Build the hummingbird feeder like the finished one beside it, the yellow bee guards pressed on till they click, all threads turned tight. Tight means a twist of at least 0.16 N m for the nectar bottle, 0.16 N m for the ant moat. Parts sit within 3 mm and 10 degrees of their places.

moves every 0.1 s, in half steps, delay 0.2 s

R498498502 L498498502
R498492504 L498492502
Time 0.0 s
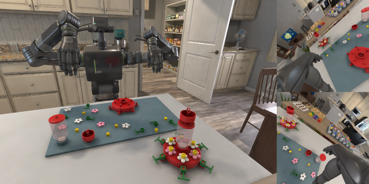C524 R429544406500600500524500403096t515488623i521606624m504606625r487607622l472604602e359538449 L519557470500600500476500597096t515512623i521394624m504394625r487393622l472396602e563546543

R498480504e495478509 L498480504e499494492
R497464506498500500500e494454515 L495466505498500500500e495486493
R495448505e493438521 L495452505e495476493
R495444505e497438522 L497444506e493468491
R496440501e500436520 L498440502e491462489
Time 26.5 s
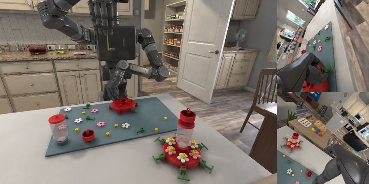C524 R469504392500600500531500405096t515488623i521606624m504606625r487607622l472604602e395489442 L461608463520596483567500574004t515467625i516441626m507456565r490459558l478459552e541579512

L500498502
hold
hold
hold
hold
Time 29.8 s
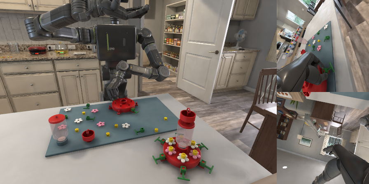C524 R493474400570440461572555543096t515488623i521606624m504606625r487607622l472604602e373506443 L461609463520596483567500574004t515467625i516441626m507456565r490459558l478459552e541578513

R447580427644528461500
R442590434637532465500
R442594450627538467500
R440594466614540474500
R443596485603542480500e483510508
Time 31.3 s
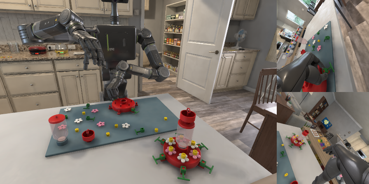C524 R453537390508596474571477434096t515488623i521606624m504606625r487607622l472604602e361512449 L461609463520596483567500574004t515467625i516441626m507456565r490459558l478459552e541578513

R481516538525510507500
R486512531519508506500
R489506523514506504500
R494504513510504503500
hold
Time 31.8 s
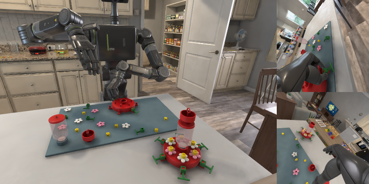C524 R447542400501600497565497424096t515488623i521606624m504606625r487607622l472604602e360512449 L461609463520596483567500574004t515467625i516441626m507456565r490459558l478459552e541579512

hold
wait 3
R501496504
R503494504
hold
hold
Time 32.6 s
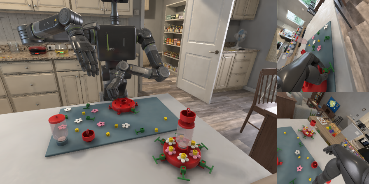C524 R446543401500600500564500423096t515488623i521606624m504606625r487607622l472604602e360512449 L461609463520596483567500574004t515467625i516441626m507456565r490459558l478459552e541579512

hold
Rm500499500
Ri498500500m500488501r500494501l500499501
Ri496500500m500457488r500467498l502482507
Ri495500500m501442464r502439474l505451500
Rm502458455r502446453l507438474
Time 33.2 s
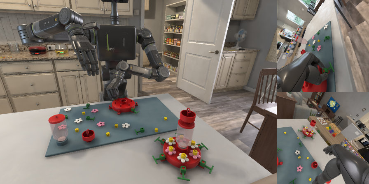C524 R447542401500600500564500423094t515488623i519606624m504587624r487594623l472599605e360512449 L461609463520596483567500574004t515467625i516441626m507456565r490459558l478459552e541579512

Ri498500500m502482467r504471452l505458454
Rm501496486r502493474l503486460
Rm500498493r500499492
Rm500499495r500501495l501501494
Rt500505501i500495501 Lt501496499i501505499
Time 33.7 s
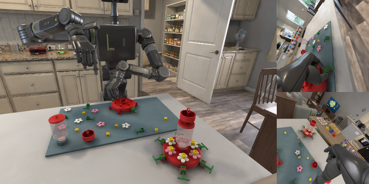C524 R447542401500600500564500423072t515488623i515605624m506544578r490539570l478539562e360512449 L461609463520596483567500574004t515467625i516441626m507456565r490459558l478459552e541579512

Rt500510502i500490502 Lt500499500i500501500
Rt500512501i500488501 Lt500501500i500499500
Rt500513500i500487500 Lt500502500i500498500
Rt500510500i500489500 Lt500502500i500498500
Rt500511500i500488500 Lt500503500i499497500
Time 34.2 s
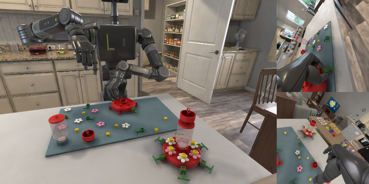C524 R447542401500600500564500423051t515501625i515591625m506543574r490540567l479539560e360512449 L461609463520596483567500574007t515469625i516439626m507456565r490459558l478459552e541579512

Rt500512500i500488500 Lt500507500i499492500m500500502r500500502l500500502
Rt500511500i500488500 Lt500505499i499493499m499499504r500500504
Rt500510500i500489500 Li500496499m499499504r500501503l500502505
Rt500509500i500495500 Lm500501506r500500502l501501504
Rt500501500 Lr500500502l500500503
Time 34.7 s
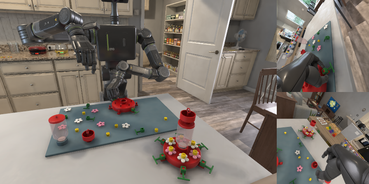C524 R447542401500600500564500423025t515518625i516573626m506543574r490540567l479539560e360512449 L461609463520596483567500574017t515475624i515432625m506455568r490459561l478460555e541579512

Rt501511498i501486497m500500499r500500498l500500499 Lm500501504r500500502l501500502
Rt500501500i500498500m500501500r500500499 Lt500500501r500500502
Rt500509498i500492498 Lr500500502
R506504501t499499500i499505501m500500501 L502488502r500500502l500500501
R518514500500502500500 L502466502m500500501
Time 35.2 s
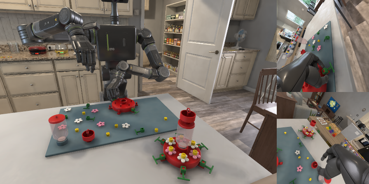C524 R447542401500600500564500423013t516526624i516565625m506544574r490540566l479539559e360512449 L461609463520596483567500574016t515475625i515431625m506456574r490459564l479461559e541579512

R537532496500506500500 L514442502500500502500
R555550495500510500500 L540428503502498502500
R570564490500514500500 L574428505503494504500
R582574490500516500500 L598442510505492505500
R586578488498518500500 L613456512505492507500
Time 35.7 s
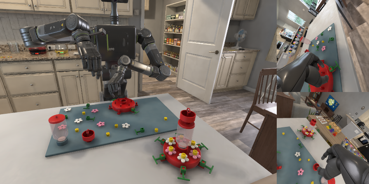C524 R456552400500600501559501419015t515526624i515568625m506543575r490540566l479539559e368515445 L467596464518597484566500575016t515475625i515431625m506457574r490459565l478461560e546575511

R586580488498518500500 L621468513505494505500
R584580488498518500500 L624472511503494506500e603442577
R584580488498516500500 L624476511503494504500
R586582488498516500500 L624476511505492507500
R586580488498518500500e599536496 L621476513505492507500
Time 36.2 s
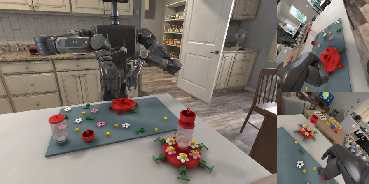C524 R477572396500600500547501412015t515526624i515568625m506543575r490540566l479539559e388524439 L496588466514598488561500579016t515475625i515431625m506457574r490459565l478461560e570563527

R584582488500518500500 L621476513505492507500
R582580488498518500500 L622476511503492504500
R576580489498516500500 L622476511503492504500
R566574490498514498500 L620476511503492504500
R549566492498512498500 L620476511505494507500
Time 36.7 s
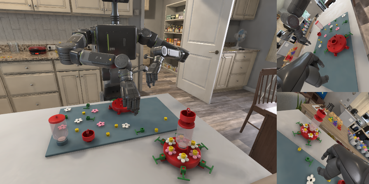C524 R497592393499600500534500406015t515526624i515568625m506543575r490540566l479539559e413534440 L526583469510599493556500583016t515475625i515431625m506457574r490459565l478461560e586543550

R529552495 L620474511505494507500
R510538497 L620474511503492506500
R500520498 L620474511503492506500
R498506500500500500500 L620476511503492506500
L622478511503494506500
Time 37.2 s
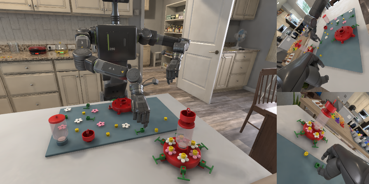C524 R505604392500600500529500404015t515526624i515568625m506543575r490540566l479539559e424541444 L555577471505600497551501586016t515475625i515431625m506457574r490459565l478461560e589525567

L615482512503494504500
L603490511503494504500
L580500508
L548514506502498502500
L520520502
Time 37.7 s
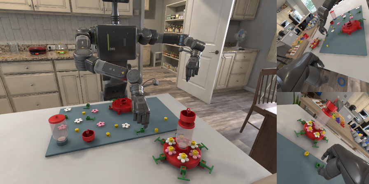C524 R505604392500600500529500404015t515526624i515568625m506543575r490540566l479539559e425541444 L582574474500600499546501589016t515475625i515431625m506457574r490459565l478461560e589520571

L504514502
hold
hold
hold
hold
hold
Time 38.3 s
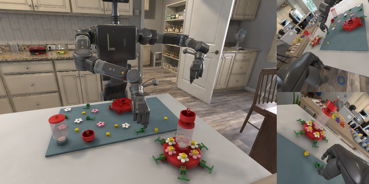C524 R505604392500600500529500404015t515526624i515568625m506543575r490540566l479539559e425541444 L585577474499600500546500589016t515475625i515431625m506457574r490459565l478461560e589521570

R496498501 L494496499
R494498501
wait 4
R496500501
R494504501500502500500
R492510501e500498500
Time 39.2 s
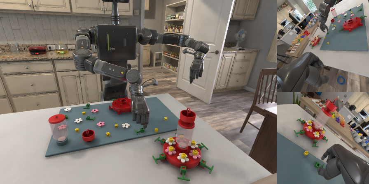C524 R504604392500600500529500404015t515526624i515568625m506543575r490540566l479539559e424541444 L585577474499600500546500589016t515475625i515431625m506457574r490459565l478461560e589521570

R494512501
R498510500
R498510502
R498510502
R498510502
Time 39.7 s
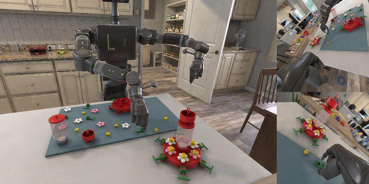C524 R504607391500600500528500404015t515526624i515568625m506543575r490540566l479539559e424541444 L585577474499600500546500589016t515475625i515431625m506457574r490459565l478461560e589522570

R498510502
R498510502
R498510500
R498510500
R498510502
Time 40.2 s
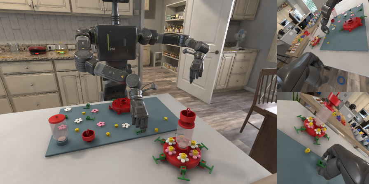C524 R504610392500600500528500404015t515526624i515568625m506543575r490540566l479539559e425543445 L585577474499600500546500589016t515475625i515431625m506457574r490459565l478461560e589522570

R498510502
R498510502
R498498502
Rt500500501
Ri500501501
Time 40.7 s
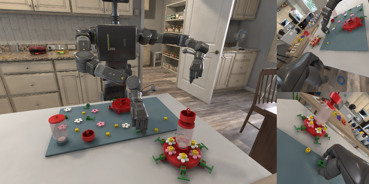C524 R504612391500600500528500404015t515526624i515567625m506543575r490540566l479539559e426544446 L585577474499600500546500589016t515475625i515431625m506457574r490459565l478461560e589522570

Ri500501500
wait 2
R498496502t500505499i499497500
R498494502t500507499i500496500
Rt500506500i500495500
R498494500i500495500
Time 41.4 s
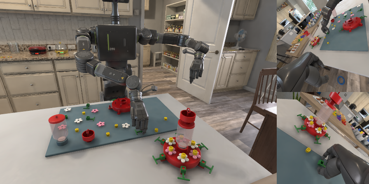C524 R504612392500600500528500404011t515529624i515566625m506543574r490540566l479539559e425544446 L585577474499600500546500589016t515475625i515431625m506457574r490459565l478461560e589522570

Rt500503500i500495500
Rt500505500i500495500
Ri501495500
R498496502t501503499i501496499m500500499
R496484503t501507497i501493497m500500497r500500497l500500498
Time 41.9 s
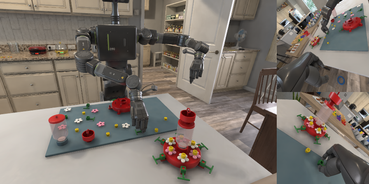C524 R504611391500600500528500404004t515533625i515561626m506543574r490540566l479539559e425544446 L585577474499600500546500589016t515475625i515431625m506457574r490459565l478461560e589522570

R493472507500494500500
R479464522500480500500t501510498i501491498m500500497r500500497l501500497
R463466540500464500500i501492498m500500497r500500497
R445470558500450498500t500509498m500500497l501501498
R435474571500440498500i501491497m500500497r500500497l500500498e381480483
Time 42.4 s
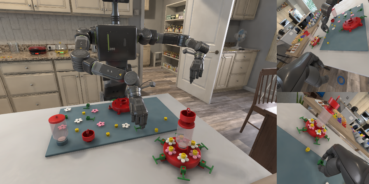C524 R501606395499600500539500408003t515534625i515560626m506543570r490540562l479539556e416541443 L585577474499600500546501589016t515475625i515431625m506457574r490459565l478461560e589522570

R428478578502436500500e380474491
R428482580502434500500m500500497r500501498l500501498e389472498
R430486580502434500500e399472506
R430488580500434500500
R432490574500438500500t501509498i501492498m500501498r499501499l500501499
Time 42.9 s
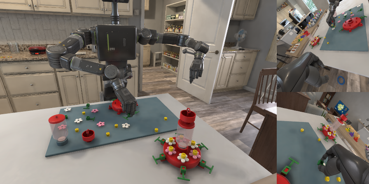C524 R485601413500600499579500439003t515534625i516560626m507544566r490541559l479541553e389536441 L585577474499600500546500589016t515475625i515431625m506457574r490459565l478461560e589522570

R440494565502446500500
R453504553502460500500
R465510538502472500500
R481514522
R491512509502494500500
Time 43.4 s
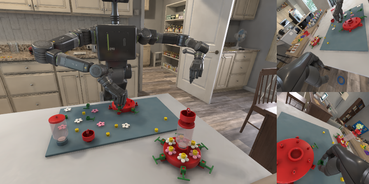C524 R472601428500600499597500475004t515534625i515560626m507545564r490542558l478542552e374532444 L585577474499600500546501589016t515475625i515431625m506457574r490459565l478461560e589521570

hold
R498504500
hold
hold
hold
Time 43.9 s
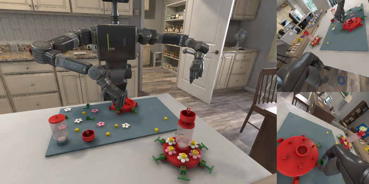C524 R471603429500600500597500478004t515534625i515560626m507545564r490542558l478542552e373532445 L585577474499600500546500589016t515475625i515431625m506457574r490459565l478461560e589521570

hold
R498502500
R500504498
R500506498
R500506500
R498506502
R498506502
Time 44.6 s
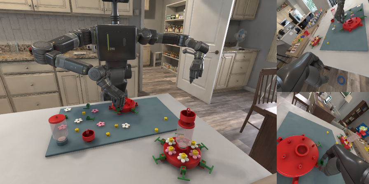C524 R471604428500600500597500477004t515534625i515560626m507545564r490542558l478542552e374533445 L585577474499600500546500589016t515475625i515431625m506457574r490459565l478461560e589521570

R498506500
R498506500
R498508500
R498510502
R498510502
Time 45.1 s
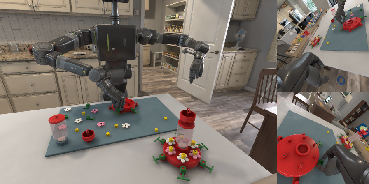C524 R471606428500600500597500478004t515534625i515560626m507545564r490542558l478542552e374534445 L585577474499600500546500589016t515475625i515431625m506457574r490459565l478461560e589521570

R498510500
R498512500
R498512500t502508497r500501499
R498498500
R498496502
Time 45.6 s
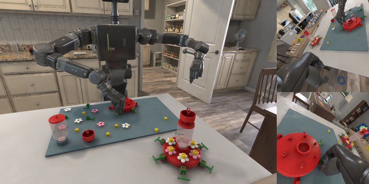C524 R471609428500600500597500478004t515534625i515560626m507545564r490542558l478542552e374536445 L585577474499600500546500589016t515475625i515431625m506457574r490459565l478461560e589521570

hold
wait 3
Rt501508498
Rt501504499i501496499
Rt500499500i500501500
hold
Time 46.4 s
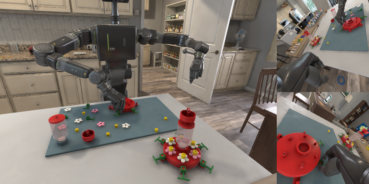C524 R471608428500600500597500477004t515533624i515560626m507545564r490542557l478542552e374536445 L585577474499600500546500589016t515475625i515431625m506457574r490459565l478461560e589521570

Rt500498500i500502500
Rt500498500i499502500
Rt500497500i499503500
Rt500494500i499507500m500499503r500498503l500498502
Rm500499505r500497504l500499503
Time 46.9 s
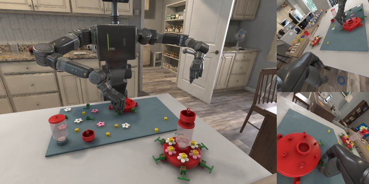C524 R471608428500600500597500477009t515530625i515563626m507545564r490542557l478542552e374536445 L585577474499600500546500589016t515475625i515431625m506457574r490459565l478461560e589521570

Ri500503500m500500505r500499507l500500504
Rm500501504r500500505l500500503
Ri500499499m500501503l500500503
Rr500500502
R498484502m499500502
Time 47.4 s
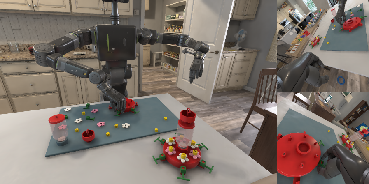C524 R471608428500600500597500477016t515525625i515568625m507545571r490540565l478540558e374536445 L585577474499600500546500589016t515475625i515431625m506457574r490459565l478461560e589521570

R496462501
R472450495500508498500l501499501
R435454490500522500500m500499501
R399468484500534500500
R381480481500540500500m500499501
R375492481500542500500m500500501
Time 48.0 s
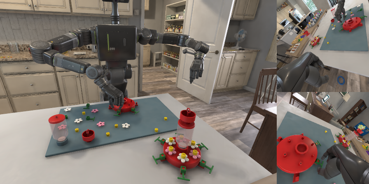C524 R464600427500600500595500469016t515525625i515568625m506544573r490540566l478540559e364531449 L585577474499600500546500589016t515475625i515431625m506457574r490459565l478461560e589521570

R375496481500544500500l500500501e412480564
R375498481500542500500
R376498479500542500500
R374500478500542500500
R376502479500542500500
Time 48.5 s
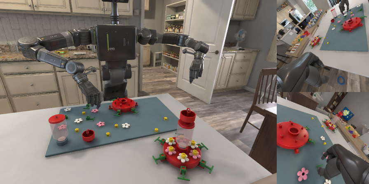C524 R434598422500600500578499438016t515525625i515568625m506543574r490540566l478539560e342527465 L584577474499600500546501589016t515475625i515431625m506457574r490459565l478461560e589522570

R382504479500540500500
R392510481500538500500
R417518486500528500500
R449526490500516502500
R476526495
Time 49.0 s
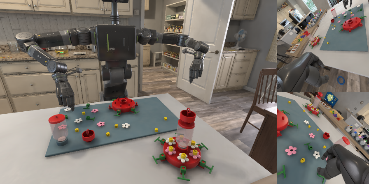C524 R406600418501600499553499415016t515525625i515568625m506543574r490540566l478539560e331522480 L584577474499600500546501589016t515475625i515431625m506457574r490459565l478461560e589522570

hold
R498506500
hold
hold
hold
